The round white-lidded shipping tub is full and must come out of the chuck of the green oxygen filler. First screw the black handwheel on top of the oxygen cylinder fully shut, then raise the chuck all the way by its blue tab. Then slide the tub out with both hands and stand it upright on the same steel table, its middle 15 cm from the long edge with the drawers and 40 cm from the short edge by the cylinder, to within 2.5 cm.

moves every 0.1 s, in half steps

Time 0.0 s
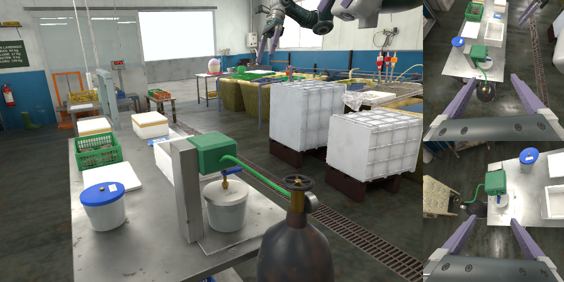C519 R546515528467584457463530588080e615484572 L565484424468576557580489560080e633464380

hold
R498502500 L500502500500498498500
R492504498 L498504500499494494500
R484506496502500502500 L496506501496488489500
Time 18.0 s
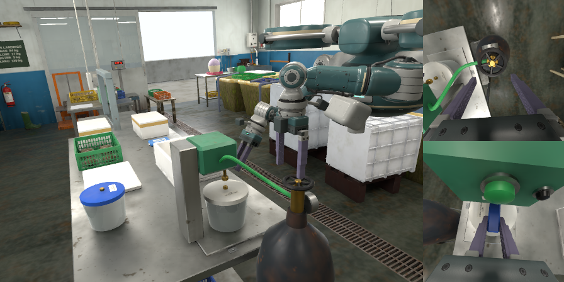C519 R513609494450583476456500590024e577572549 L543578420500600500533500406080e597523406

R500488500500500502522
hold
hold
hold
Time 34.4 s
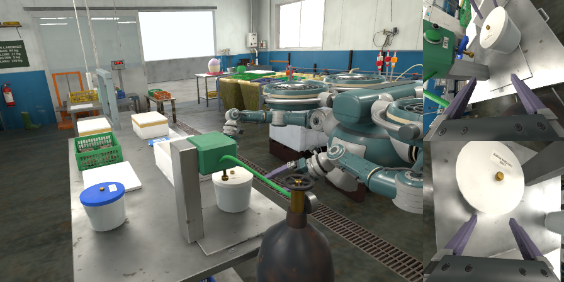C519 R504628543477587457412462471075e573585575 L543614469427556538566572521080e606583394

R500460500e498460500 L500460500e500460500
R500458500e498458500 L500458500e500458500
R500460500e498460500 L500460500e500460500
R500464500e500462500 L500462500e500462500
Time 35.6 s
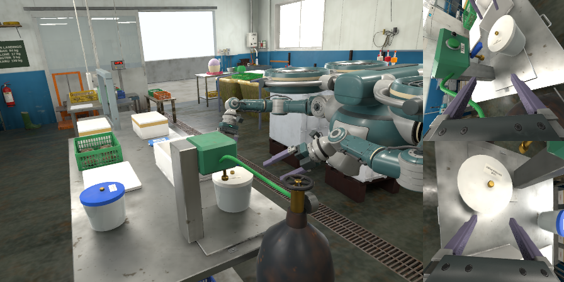C519 R505617542477587457412462471075e573571575 L543602469427556538566572521080e607570394

R516500485512502492497 L507494485
R529500474521504488500 L512490474
R539500466530506486500 L516486467
R547502455533506489500 L519482461
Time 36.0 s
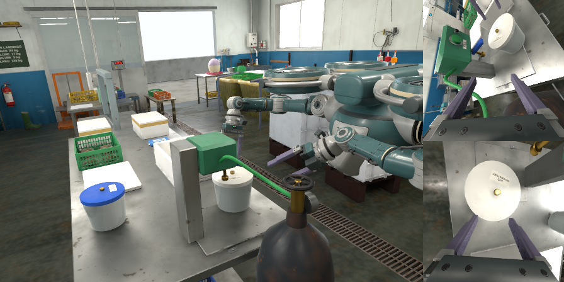C519 R511617536483595474408475468072e572569574 L546600463427556538566572521080e611568390

R549502446534506493492 L520482459
R549502437535506500500 L518484459
R547500431531506507496e459536454 L517484461
R544502426527506514500e458526449 L516486467
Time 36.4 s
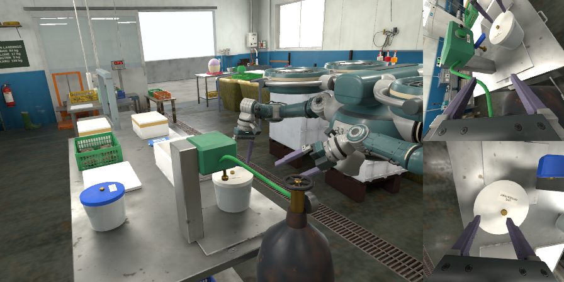C519 R522617523480598499408481467060e565577567 L550596454427556538566572521080e620565383

R540502423524506520497e454516442 L512490476
R535502426519506523500e455510438 L507494487
R528502431515506524500e457502437 L503496495
R523506434511504523500e459486437
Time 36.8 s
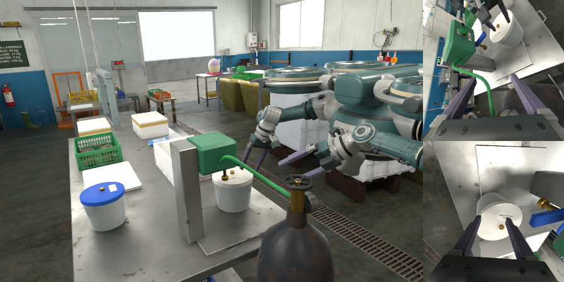C519 R529618507463592514411469467057e556579554 L551595452427556538566572521080e624564381

R519514437509504525500e462476434
R511528445507506524504e468476433
R492556465502504519500e483484459
R477578484497502512509e496500489
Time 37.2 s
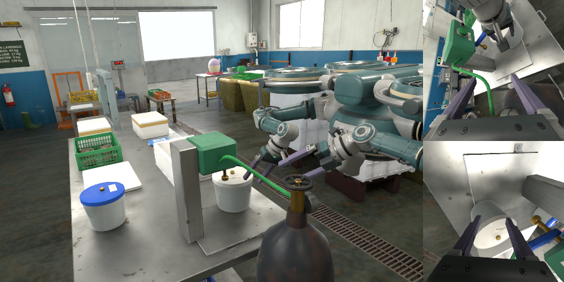C519 R529626497449584519416456469061e549575541 L551595452427556538566572521080e624564381

R470584495496500507500e503516503
R469580499495498505500
R470566505495498505500
R473552510497500503500
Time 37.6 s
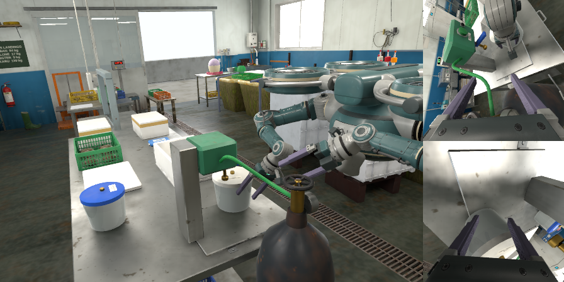C519 R522641497445582516418451470066e550579541 L551595452427556538566572521080e624564381

R479538510
R484524507498500502500
hold
R498504502
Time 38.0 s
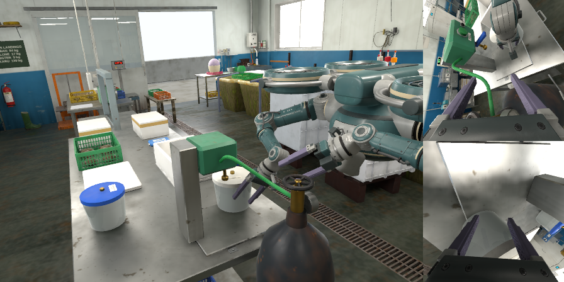C519 R519646498444581516419450470066e551581542 L551595452427556538566572521080e624564381

hold
hold
R499500506
R498500510
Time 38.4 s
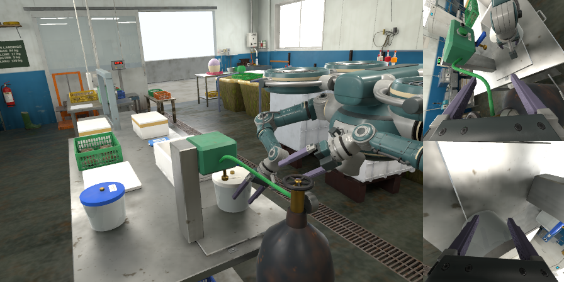C519 R519646499444581516419450470066e551581542 L551595452427556538566572521080e624564381

R494500515
R493500521
R492500525
R489500530
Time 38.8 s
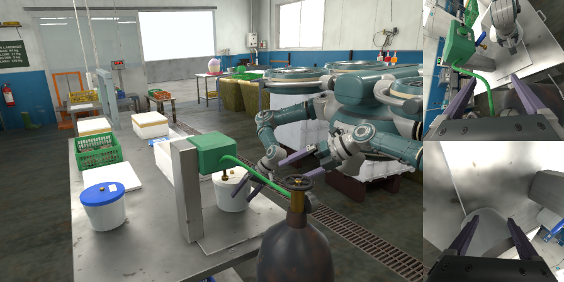C519 R518646502444582515419450470066e552580546 L551595451427556538566572521080e624564381

R484500544502500500500
R479500555
R478500561
R476500560
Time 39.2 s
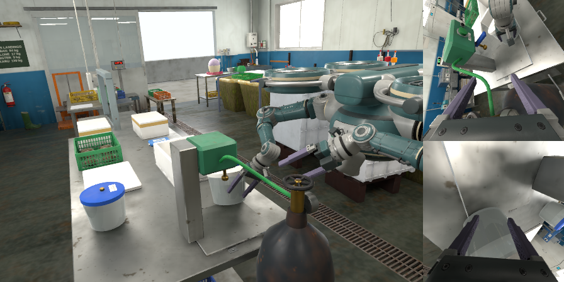C519 R514646512444582514419450470066e555577554 L551595452427556538566572521080e624564381

R479500555
R481500555
R482500553
R483500549
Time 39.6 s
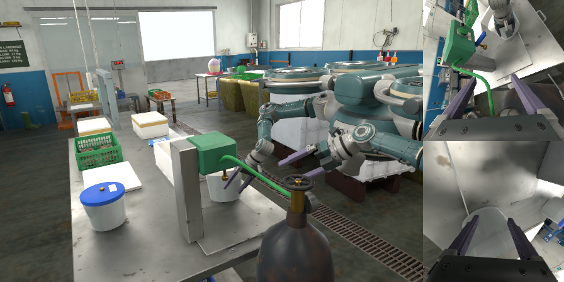C519 R510646522444582514419450469066e559575561 L551595452427556538566572521080e624564381

R483498547
R483498547
R486502544
R489504539
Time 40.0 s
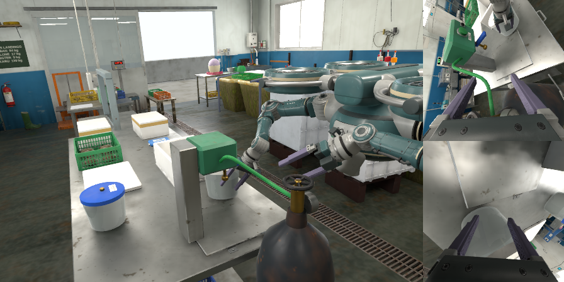C519 R508647529444582514419450469066e563573565 L551595452427556538566572521080e624564381

R491508529
R494510517
R497510512
R497506512
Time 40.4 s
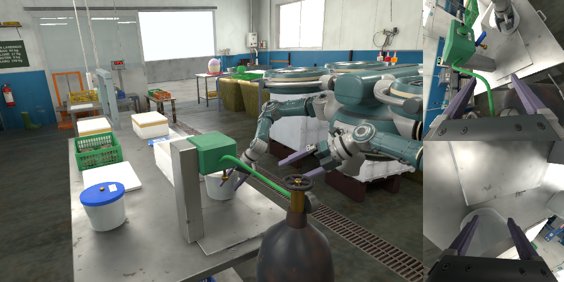C519 R507649532444582514419450469066e563573566 L551595452427556538566572521080e624564381

R498502510
R501502506
hold
hold
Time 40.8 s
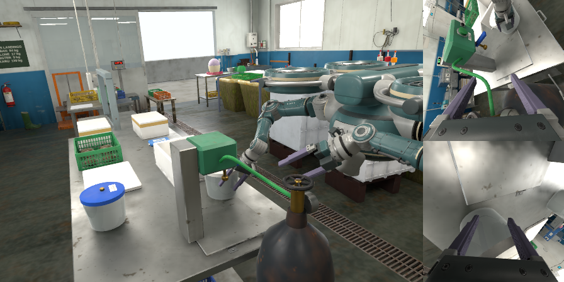C519 R506649532444581515419450469066e563573566 L551595452427556538566572521080e624564381

R502502498
R506500493
R514494485
R521486478500500500506
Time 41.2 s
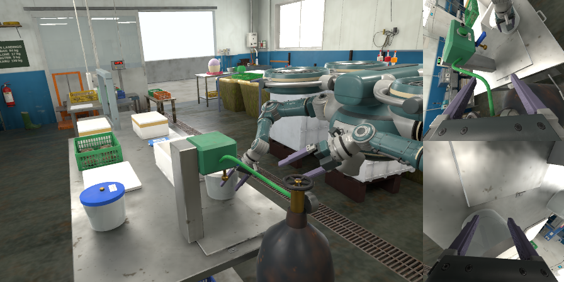C519 R508648530444581515419450470066e563573565 L551595452427556538566572521080e624564381

R533470481
R546454486500502500512
R552446489
R552448489500500500510
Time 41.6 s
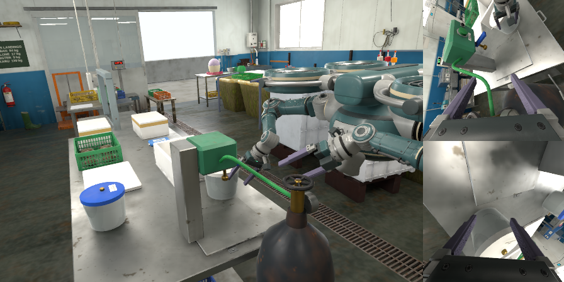C519 R518638527444581516419450470080e565571568 L551595452427556538566572521080e624564381

R543458493
R530468495
R515482497
hold
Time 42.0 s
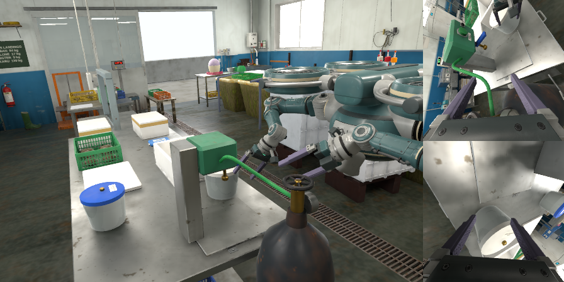C519 R524632526444581516419450470080e566569570 L551595452427556538566572521080e624564381

hold
hold
hold
hold
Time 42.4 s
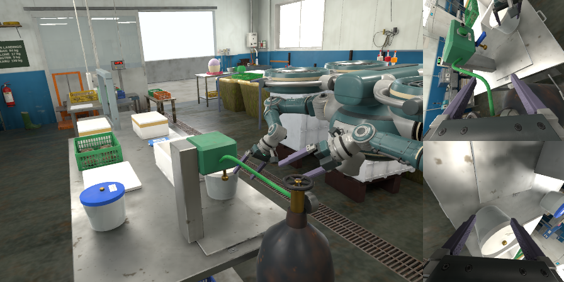C519 R524632526444581516419450470080e566569569 L551595452427556538566572521080e624564381

hold
hold
hold
hold
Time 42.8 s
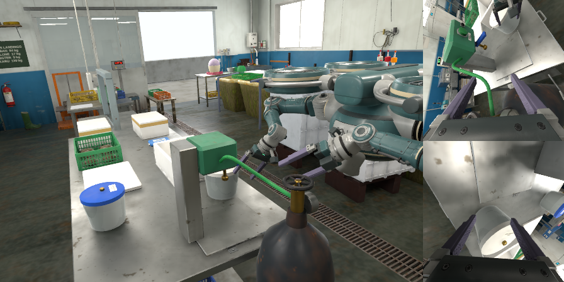C519 R524632526444581516419450470080e566569569 L551595452427556538566572521080e624564381

hold
hold
hold
hold
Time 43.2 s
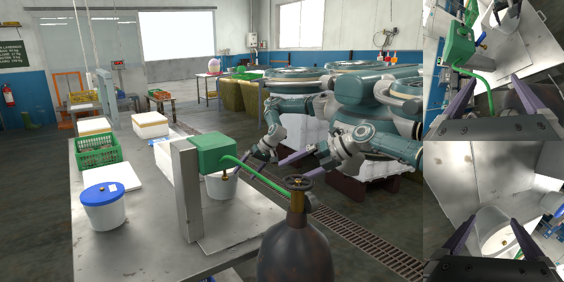C519 R524632526444581516419450470080e566569569 L551595452427556538566572521080e624564381

hold
hold
hold
hold
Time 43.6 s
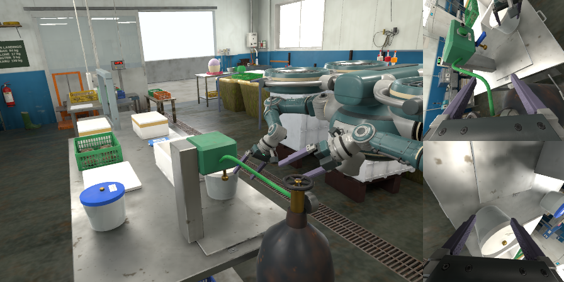C519 R524632526444581516419450470080e566569569 L551595452427556538566572521080e624564381

done
